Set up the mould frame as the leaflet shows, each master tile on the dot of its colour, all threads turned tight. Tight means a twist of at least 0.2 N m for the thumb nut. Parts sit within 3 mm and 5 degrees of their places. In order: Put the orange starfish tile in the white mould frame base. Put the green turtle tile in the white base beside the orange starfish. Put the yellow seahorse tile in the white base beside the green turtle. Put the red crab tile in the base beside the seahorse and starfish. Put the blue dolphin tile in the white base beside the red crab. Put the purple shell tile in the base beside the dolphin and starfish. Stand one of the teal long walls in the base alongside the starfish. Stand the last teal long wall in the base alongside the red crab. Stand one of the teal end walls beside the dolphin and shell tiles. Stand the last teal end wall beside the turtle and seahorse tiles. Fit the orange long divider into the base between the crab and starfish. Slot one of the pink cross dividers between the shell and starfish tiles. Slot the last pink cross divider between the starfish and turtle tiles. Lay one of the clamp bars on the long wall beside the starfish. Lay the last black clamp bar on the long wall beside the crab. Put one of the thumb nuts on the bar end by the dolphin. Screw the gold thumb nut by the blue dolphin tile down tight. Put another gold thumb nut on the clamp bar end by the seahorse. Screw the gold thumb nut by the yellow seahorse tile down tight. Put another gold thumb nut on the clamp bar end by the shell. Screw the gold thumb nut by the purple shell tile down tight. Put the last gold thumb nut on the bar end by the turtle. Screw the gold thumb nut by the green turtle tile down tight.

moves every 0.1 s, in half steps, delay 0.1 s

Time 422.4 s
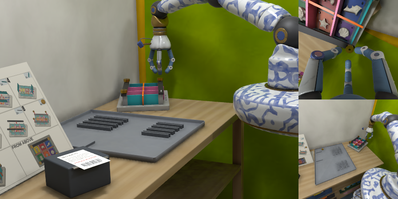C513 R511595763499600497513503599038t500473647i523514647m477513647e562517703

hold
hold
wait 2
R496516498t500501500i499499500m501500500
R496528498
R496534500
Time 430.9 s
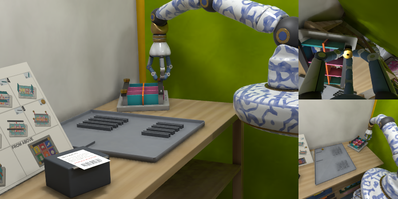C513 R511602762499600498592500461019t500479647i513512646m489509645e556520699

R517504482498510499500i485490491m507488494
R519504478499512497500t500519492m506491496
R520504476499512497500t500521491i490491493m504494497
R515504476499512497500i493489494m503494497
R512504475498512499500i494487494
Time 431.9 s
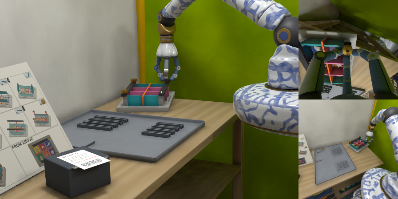C513 R518602753498600498582500443014t500479647i514508645m491500642e558506692

R503502479500504500500t500510495i487494493m511499494
R500504487t500505498i490499496m510497494
Rm508497495
Rt500495505i503505505m497503505
R498502499t500496505i503504505
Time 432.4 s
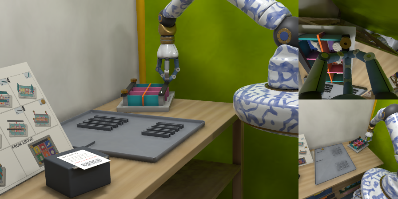C513 R518602749498600498580501440000t500491642i507501642m494502642e558503689

Rt500498504i501503504m498502504
Rt500503501i498500501m502499501
Rt500505500i496498500m504498500
R498502499500498500500t500498500i503502500m497502500
R496502498500486500500t500491500i509505500m491506500
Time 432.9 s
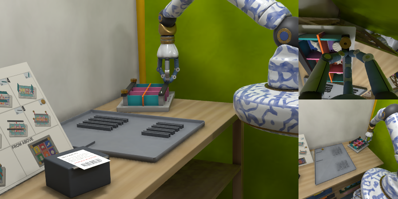C513 R518602749498600498580500440001t500491647i507504647m493504647e558503689

R497502497501474498500t500485500i514508500m486508500
R497504497503466499500t500485500i514508500m485508500
R499504497503464499500i510506500m490506500
R499502497503466499500
R497502497501466498500
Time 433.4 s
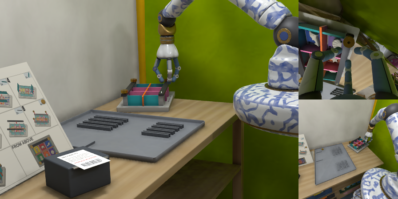C513 R518602748499600499593500462038t500473647i523513646m477513647e559502689

R497502497501466498500
R497504497501468498500
R497504497502478501500
hold
R498508499
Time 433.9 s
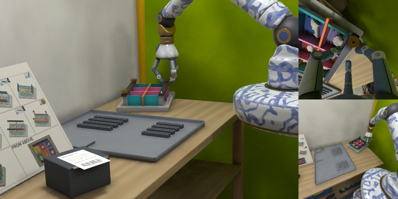C513 R518602748500600500599500487040t500472647i524514646m476514647e559501689

R497514501
R497518501
R498518499
R496516498
R496512498
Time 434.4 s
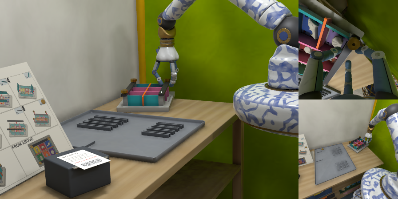C513 R518605748500600500599500487040t500472647i524514646m476514647e559503690

hold
hold
hold
R496506500
hold
hold
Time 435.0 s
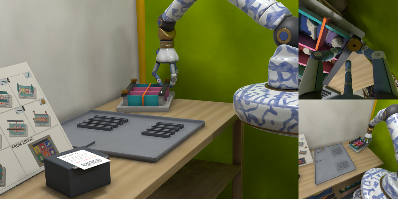C513 R518606748500600500599500487040t500472647i524514646m476514647e559503690

hold
R498504499t500509500i495497500m505497500
Rt500507502
Rt500507502
Rt500508501
Rt500509500
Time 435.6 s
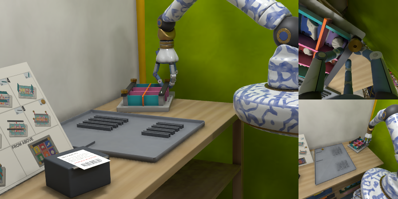C513 R518606748500600500599500487030t500477649i520512646m480512647e559503690

Rt500510499
Rt500511498
Ri500498500m500499500
Rt500510497i501497501m500498500
Ri501495501m500496500
Ri501494500m500495499
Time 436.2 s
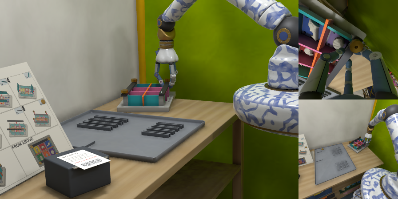C513 R518606748499600500599501487028t500482651i520513647m480513647e558503690

Ri501492499m500494499
R499504497
R496504489499504497500
R493504481499506497500
R490504473500510500500
R487502470500516500500i497500499m498500500
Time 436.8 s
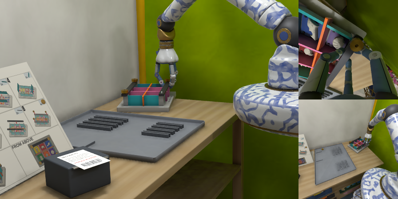C513 R518606747501600500599499483027t500481651i522511648m482512646e558503689

R488502468500518500500i494500497m496499500
R487502466498518499500i492502497m490497502
R487502466498518499500i493499497m485498504
R487504466500518500500i495498497m484499504
R487504470500518500500i499495499m484498503
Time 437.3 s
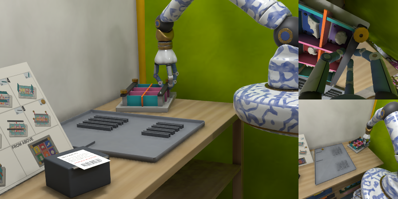C513 R516606740501600500595499468026t500484651i516514645m481517647e556501685

R488502468500518500500
R487502466498514499500i505498502m504490498
R487502466498510499500i507497503m506485497
R488502474i508496503
Ri507497502m504487497
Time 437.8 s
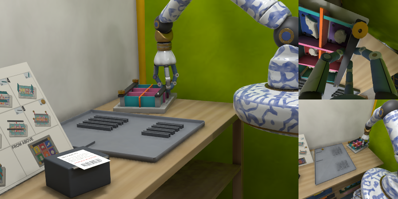C513 R515606735501600501590500456031t500483651i521511647m476519648e555499680

Ri503498501m503488498
Ri497500499
hold
hold
R490504489499500502500
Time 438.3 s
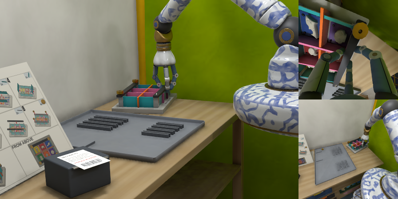C513 R515606734501600500590499456033t500483651i523511648m475518649e555498679

R487504485
R484502482
R481504478
R482504476
R480504476
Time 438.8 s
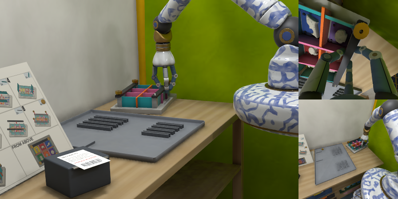C513 R514606732500600501590500456032t500483651i523511648m475518649e554498679

R479504473
R479504473
R480504476t500506498i496500498
Ri494499497
hold
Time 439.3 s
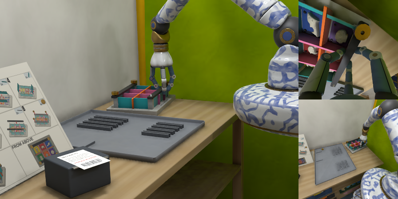C513 R512606728500600501590500456032t500484651i521513647m475517649e553497676

Ri494497497
Ri496495497m505490497
Ri497494498m506490497
hold
hold
hold
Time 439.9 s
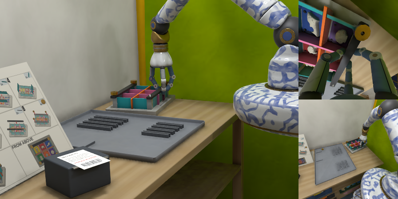C513 R511607728500600500590500456029t500484651i518512645m475517649e553497676

Rt500505498i502499501m505493498
Rt500502499i501500500m502497499
Rt500499500m499500500
Rt500499500i501500500m499500500
Rt500498500i502500500m498501500
Rt500497500i503501500m498501500
Rt500494499i505502500m496502499
Rt500486496i511505500m492502498
Rt500485495m494501498
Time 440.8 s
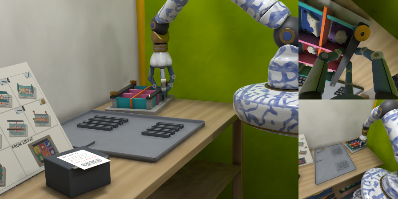C513 R511607728500600500590500456039t500478650i522515646m471519648e553497676

Ri505502501m497500499
Rt500498499i500499501m500499500
Rt500504501i498498501
Rt500505501i497497500
Rt500504501i496497500
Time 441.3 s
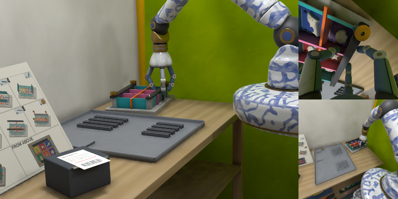C513 R511607728500600500590500456052t500469646i528516647m467520647e553497676

hold
hold
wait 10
R498502499
R498488499
R497472501
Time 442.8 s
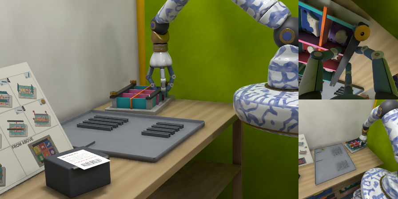C513 R511606728500600500590500456047t500472647i524514647m467519647e553497676

R494460499m501499500
R486458496501498498500
R469468490501482498500m502498500
R452480485498460499500m503498500e500504509
R446492484498434499500m504498500e499512517
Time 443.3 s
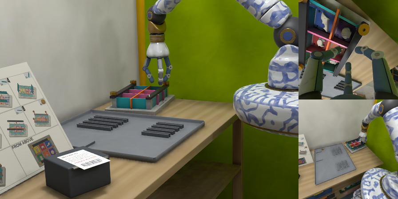C513 R507597726500600500593500464046t500472647i524514647m469518647e555494674

R446496484501414498500m504498500e496516518
R448500485501402498500m504498500
R448500485500398500500m504497500
R449504486500398500500
R449502486500396500500
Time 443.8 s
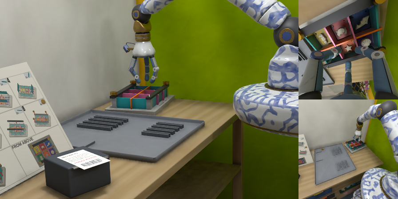C513 R494595722502600501590498543041t500472647i524514647m474515647e552499677

R449504486503396499500
R449504486502396501500
R448504483502394501500
R449502486502396501500
R449502486502396501500
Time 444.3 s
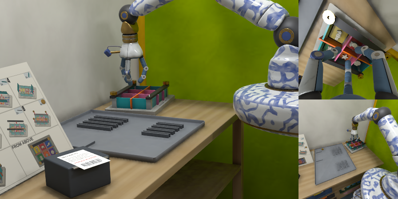C513 R481595718500600504518496598040t500472647i524514647m475514647e548507680

R449504486502396501500
R448504485501396503500
R448504485501398503500
R445504486501412503500
R443504485501432503500
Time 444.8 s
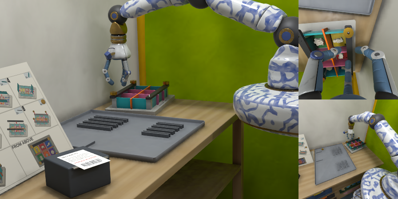C513 R469595715496600504433495574040t500472647i524514647m475514647e544516681

R449504487500458500500
R460504491500480500500
R472504494
R482504496
hold
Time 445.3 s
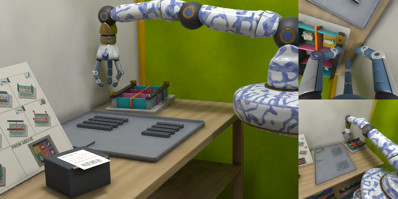C513 R459595711494600502415494553040t500472647i524514647m475514647e536533677

R491504500
hold
hold
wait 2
B500501500
B500506500
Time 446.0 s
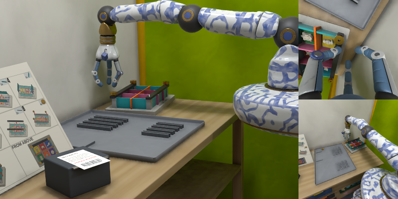C513 R459595711494600502416494553040t500472647i524514647m475514647e536536677

B500513500
B500522500
B500529500
B500536500
B500542499
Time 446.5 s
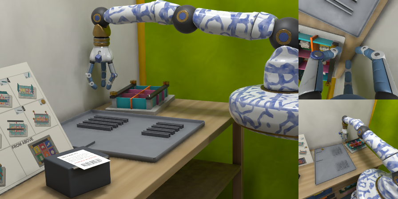C513 R452596703495600502416495553040t500472647i524514647m475514647e532535669

B500547501
B500551501
B500555501
B500557501
B500558501
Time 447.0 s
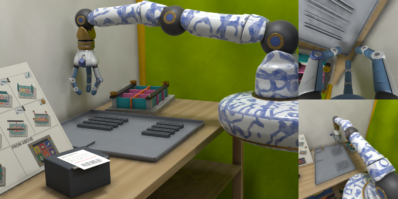C513 R441596679495600502416494553040t500472647i524514647m475514647e521534647

B500558501
B500557500
B500557501
B500554501
B501549500
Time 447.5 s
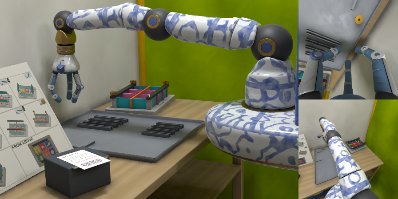C513 R428596651495600503415494553040t500472647i524514647m475514647e508535620

B500544500
B500539501
B500533501
B500525500
B500518500
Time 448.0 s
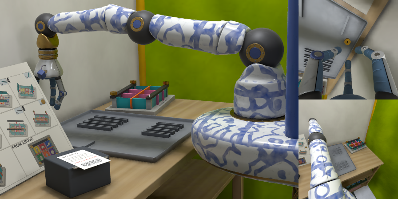C513 R418595633495600503415494553040t500472647i524514647m476514647e498534601

B500511500
hold
hold
hold
hold
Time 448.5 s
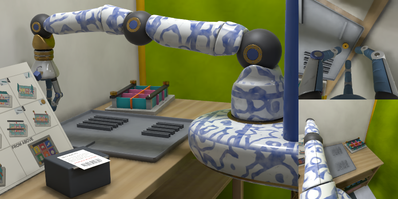C513 R416596630495600502415494553040t500472647i524514647m476514647e496534597

hold
hold
R517508506
R526518510
R525534514
R512550512499502502500
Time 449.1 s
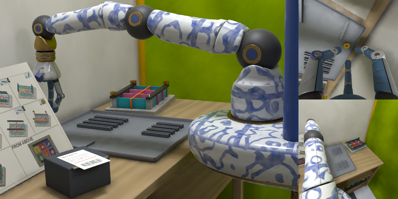C513 R418597631495600503415494553040t500472647i524514647m476514647e498528599

R505548509
R502532505
R503518503
R503512499
R504504500
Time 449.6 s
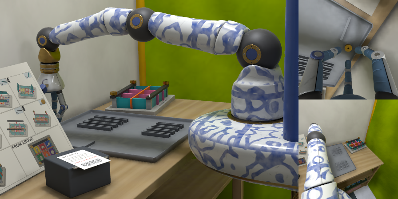C513 R419607633494600502416494554040t500472647i524514647m476514647e498532600

hold
hold
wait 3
R504514502501500503500t500501500i499500500m502500500
R502528505503502503500t500505498i495497498m506497498
R502538505t500502500i498499500m502499500
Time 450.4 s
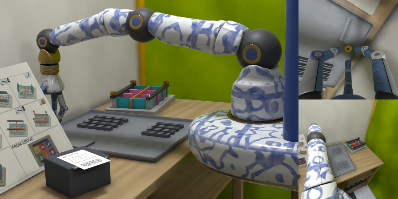C513 R419608633494600503416493554040t500472647i524514647m476514647e498532601

R500540504501500503500t500501500
R503534503501500503500
R505526503
R504516500
R503510499
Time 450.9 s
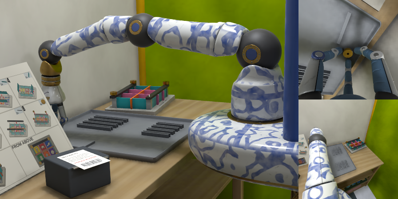C513 R418617634492600504416491554035t500474647i522513647m478513647e498536601

hold
hold
hold
Rt500505500i496497500m505497500
hold
Rt500505500i495497500m505497500
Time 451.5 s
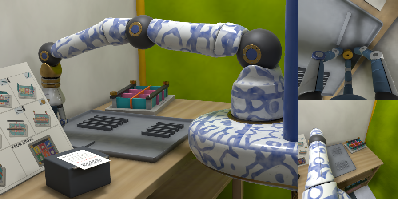C513 R418618634492600504416491554031t500477646i521512647m480512647e498537601

Rt500505500i495498500m505497499
Ri495498500m505497499
Rt500501500i498499499m502499499
Rt500503498i494496497m507496497
Rt500507496i490494494m511494494
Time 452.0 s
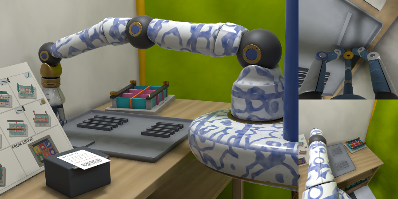C513 R418618634492600504416491554023t500480647i517510647m483510647e498537601

Rt500508496i489493494m512493494
hold
R504492500
R506476501i489495495
R508450502500498500500
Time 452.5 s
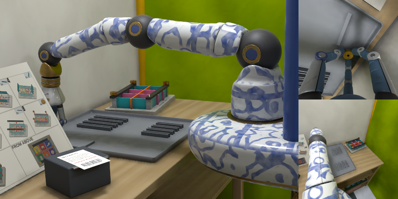C513 R418617634492600504416491554021t500481646i517509646m484509646e498537601

R512422503500494500500
R525410512500482500500
R547410528499466502500
R570428548499444502500
R590458563500424500500
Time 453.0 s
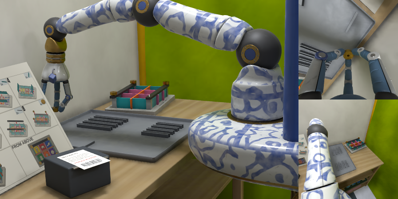C513 R424597638491600503408490539021t500481646i516509646m484509646e503522603

R603482574500410500500
R607496578500404500500
R609498579500402500500e569492560
R609502579501402498500
R607502578501404498500
